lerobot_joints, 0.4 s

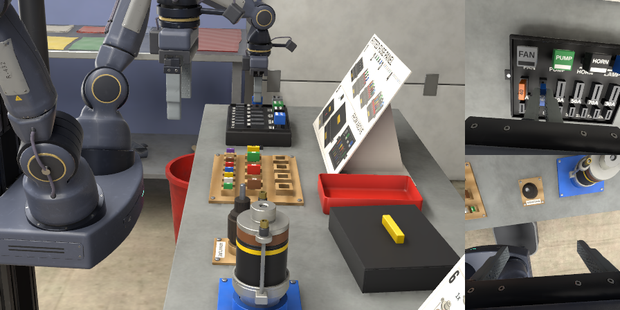R joints -8 -7 -6 88 -21 99 -1, 325 -328 291, 0 0 -100, 0 -100 0, 110. L joints 18 18 -6 90 -18 65 -14, 430 426 86, 0 0 -100, 5 -100 0, 8. Torso joints 452. Base. Camera 477 -1353 596, -6 93 -36, 100 7 2
{"right_j1.pos": -7.8, "right_j2.pos": -7.5, "right_j3.pos": -5.7, "right_j4.pos": 88.5, "right_j5.pos": -21.1, "right_j6.pos": 99.2, "right_j7.pos": -1.2, "right_grip.pos": 100, "left_j1.pos": 18.2, "left_j2.pos": 18.0, "left_j3.pos": -6.2, "left_j4.pos": 90.1, "left_j5.pos": -18.2, "left_j6.pos": 64.7, "left_j7.pos": -14.2, "left_grip.pos": 7, "t1.pos": 451.6, "forward.pos": 0.0, "left.pos": 0.0, "turn_left.pos": 0.0}

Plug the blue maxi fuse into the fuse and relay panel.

{"right_j1.pos": -7.8, "right_j2.pos": -7.4, "right_j3.pos": -5.7, "right_j4.pos": 88.4, "right_j5.pos": -21.1, "right_j6.pos": 99.2, "right_j7.pos": -1.2, "right_grip.pos": 100, "left_j1.pos": 18.7, "left_j2.pos": 19.3, "left_j3.pos": -6.5, "left_j4.pos": 91.7, "left_j5.pos": -18.3, "left_j6.pos": 61.8, "left_j7.pos": -14.1, "left_grip.pos": 0, "t1.pos": 451.4, "forward.pos": 0.1, "left.pos": 0.2, "turn_left.pos": 0.0}
